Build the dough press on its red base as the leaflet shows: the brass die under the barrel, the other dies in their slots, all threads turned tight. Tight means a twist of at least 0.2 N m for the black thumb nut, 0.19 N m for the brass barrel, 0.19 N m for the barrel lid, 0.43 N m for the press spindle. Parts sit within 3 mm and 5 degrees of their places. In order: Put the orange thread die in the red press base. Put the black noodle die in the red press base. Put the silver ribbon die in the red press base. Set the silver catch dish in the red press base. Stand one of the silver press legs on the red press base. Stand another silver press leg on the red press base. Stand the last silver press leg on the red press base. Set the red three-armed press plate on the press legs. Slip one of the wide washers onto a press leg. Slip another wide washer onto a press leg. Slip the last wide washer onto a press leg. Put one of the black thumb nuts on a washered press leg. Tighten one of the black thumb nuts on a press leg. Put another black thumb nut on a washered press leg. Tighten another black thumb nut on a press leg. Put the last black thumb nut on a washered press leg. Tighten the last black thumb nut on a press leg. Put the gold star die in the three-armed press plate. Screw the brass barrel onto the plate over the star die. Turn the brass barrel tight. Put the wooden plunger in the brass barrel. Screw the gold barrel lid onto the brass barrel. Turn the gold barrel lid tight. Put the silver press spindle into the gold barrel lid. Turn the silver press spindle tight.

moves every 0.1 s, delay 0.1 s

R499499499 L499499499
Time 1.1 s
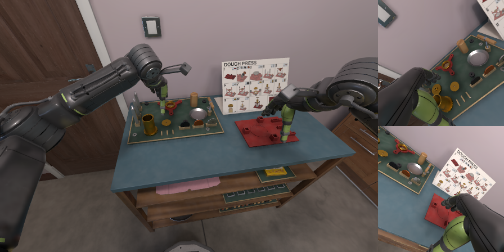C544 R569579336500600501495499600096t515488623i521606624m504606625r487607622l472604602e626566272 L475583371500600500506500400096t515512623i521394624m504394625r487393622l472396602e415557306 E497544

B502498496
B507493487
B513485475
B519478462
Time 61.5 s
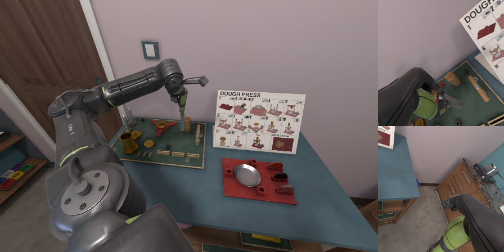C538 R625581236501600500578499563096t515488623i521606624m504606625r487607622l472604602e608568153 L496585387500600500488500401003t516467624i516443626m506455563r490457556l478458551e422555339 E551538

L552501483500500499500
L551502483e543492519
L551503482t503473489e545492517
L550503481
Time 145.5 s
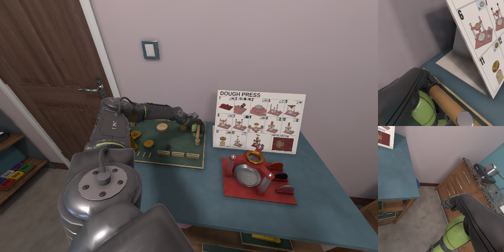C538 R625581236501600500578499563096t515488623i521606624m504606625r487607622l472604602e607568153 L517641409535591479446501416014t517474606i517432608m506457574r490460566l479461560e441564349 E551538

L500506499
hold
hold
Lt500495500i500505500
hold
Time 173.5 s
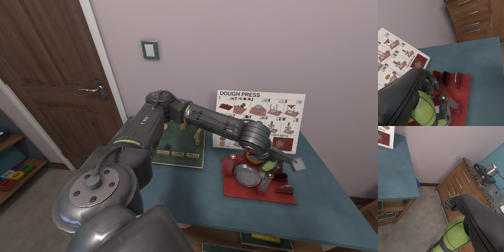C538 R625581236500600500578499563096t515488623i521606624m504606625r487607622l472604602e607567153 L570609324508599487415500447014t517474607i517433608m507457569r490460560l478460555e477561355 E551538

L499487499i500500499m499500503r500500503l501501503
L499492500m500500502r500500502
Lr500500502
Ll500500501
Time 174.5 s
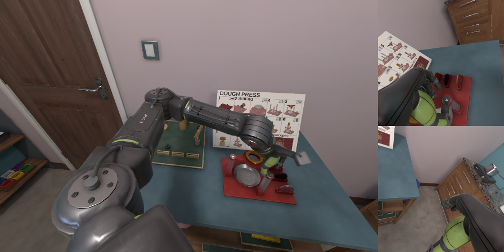C538 R625581236501600500578499563096t515488623i521606624m504606625r487607622l472604602e607567153 L570605324508599487415500447027t518481616i517421620m506457588r491460566l479461559e477559355 E551538

Lt499526503i506480501m501447527
Lt497515499i505491498m502463508
Lm501483500
Lt498503499
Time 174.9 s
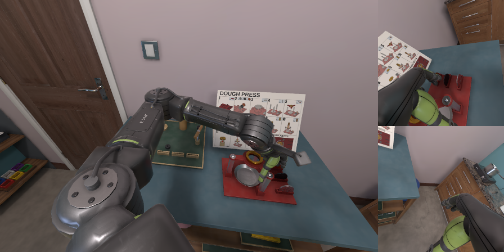C538 R625581236501600500578499563096t515488623i521606624m504606625r487607622l472604602e607567153 L570605324508599487415500447096t516511623i523397625m506400626r491460566l479461559e477559355 E551538

hold
hold
Lm500499500
hold
L497494501t500485502i501507500m500510500e497493501
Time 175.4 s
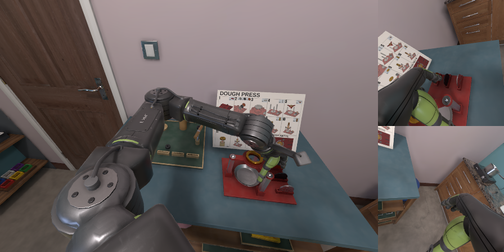C538 R625581236501600500578499563096t515488623i521606624m504606625r487607622l472604602e607567153 L570605324508599487415500447096t515512623i523398625m506394625r491460566l479461559e477559355 E551538

L491484504t500482502i501510500m500512500
L481477510t500484501m500512500
L468478519501500501500t500489500i500509499m500512500
L458483526t500488500i500511500m500512500
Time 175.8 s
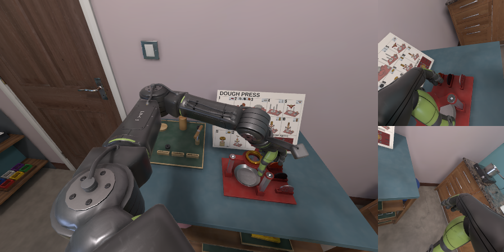C538 R625581236500600500578500563096t515488623i521606624m504606625r487607622l472604602e607567153 L566600326508599487415500447074t515496625i524408626m506405625r491460566l479461559e472555355 E551538

L454489528501500501500t500493500i500512500m500512500
L453495528502500501500t500495500i500511500m500511500
L453499529502500501500t500497500i500505500m500505500
L454501528502500502500i500503500m500504500
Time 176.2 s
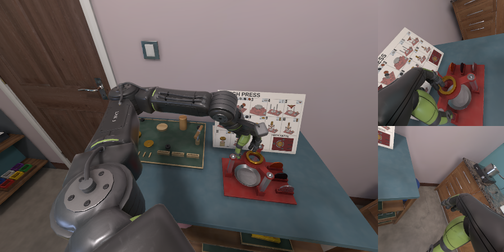C538 R625580236501600500578499563096t515488623i521606624m504606625r487607622l472604602e607567153 L547595338507599489415501447050t515486625i524421626m506420626r491460566l479461559e449555353 E551538

L454502528t500497500
L454504528502500501500i500502500
L454506528502500502500i500501500
L454507527502500502500
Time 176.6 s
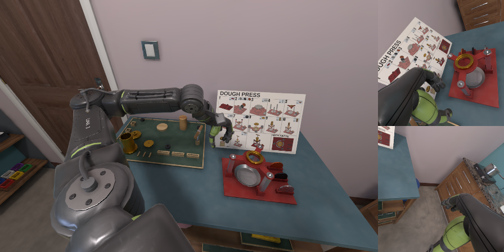C538 R625581236500600500578499563096t515488623i521606624m504606625r487607622l472604602e607568153 L527596351506600492415501447043t515483625i524424626m506424625r491460566l479461559e427556343 E551538

L454508527502500501500
L454510527502500501500e471503473
Re501503503 L455512527502500502500e476505475
L456514527502500502500
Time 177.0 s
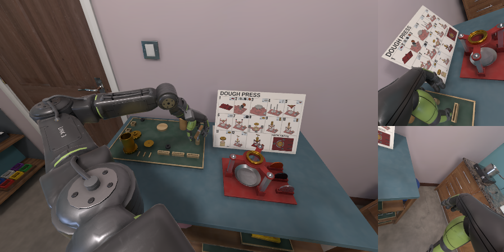C538 R626580236501600500578499563096t515488623i521606624m504606625r487607622l472604602e608567153 L507600364504600495415500447043t515482625i524425626m506424625r491460566l479461559e412556330 E551538

L457517527502500501500
L458521525502500502500
Re500500501 L460525524e491502487
L463530522502500501500e494503492
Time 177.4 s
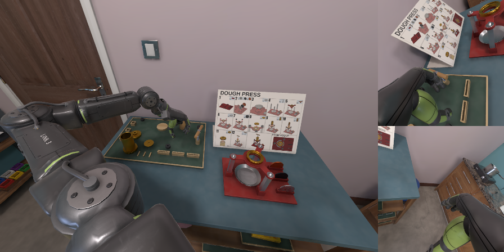C538 R626580236501600500578499563096t515488623i521606624m504606625r487607622l472604602e608568153 L487608376502600497415500447043t515482625i524425626m506424625r491460566l479461559e405556322 E551538

Re499497498 L469536519502500501500e496503497
L476538514502500501500
L486533508
L494525502501500501500
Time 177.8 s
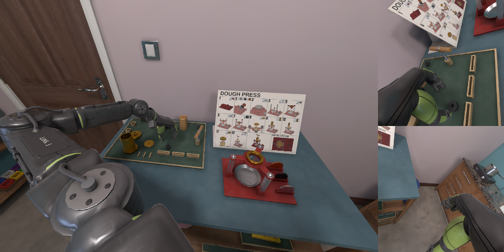C538 R626580236501600500578499563096t515488623i521606624m504606625r487607622l472604602e608568153 L474624384501600499415500447043t515482625i524425626m506424625r491460566l479461559e403558319 E551538

L499511500
hold
hold
hold
L500499499
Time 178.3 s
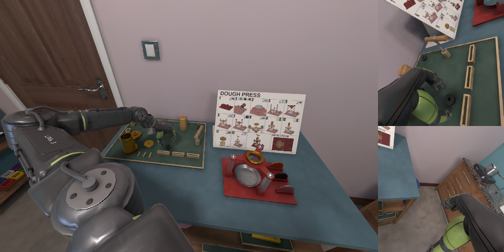C538 R626581236501600500578499563096t515488623i521606624m504606625r487607622l472604602e608568153 L472631385500600500415500447043t515482625i524425626m506424625r491460566l479461559e404558321 E551538

L501499499
hold
L501499499
L501499499
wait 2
L500506499t500495500i500505500m500505500
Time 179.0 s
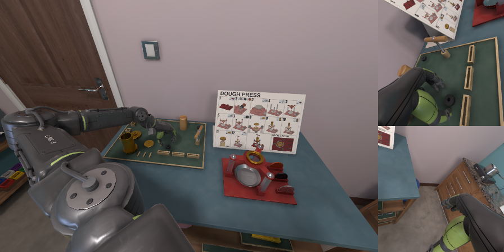C538 R626580236501600500578499563096t515488623i521606624m504606625r487607622l472604602e608568153 L472631385500600500415500447043t515482625i524425626m506424625r491460566l479461559e404558321 E551538

L500514499
L500517499t500495500i500506500m500505500
L500515499t500495500i500506500m500505500
L500509499t500495500i500506500m500505500
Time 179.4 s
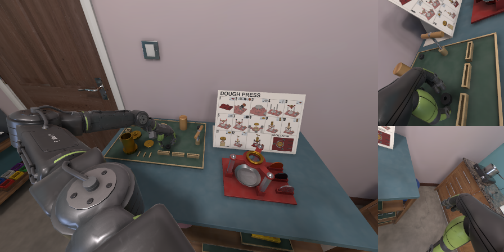C538 R626580236501600500578499563096t515488623i521606624m504606625r487607622l472604602e608568153 L472636385500600500415500447033t515478625i524430626m506429625r491460566l479461559e405558322 E551538

Lt500495500i500506500m500505500
Lt500495500i500506500m500505500
Lt500495500i500506500m500505500
Lt500499500i500501500m500506500
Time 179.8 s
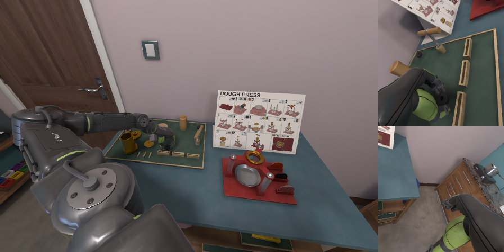C538 R626581236501600500578499563096t515488623i521606624m504606625r487607622l472604602e608568153 L472638385500600500415500447022t515473625i524436626m506435626r491460566l479461559e406558323 E551538

Lt500494499i499503499m500502499
Lt501487496i499506497m500504497r499499498l500499499
Lt502482494i498508497m500505496r500500497l501500497
Lt501486496i499507498m500505498r500500497l501500497
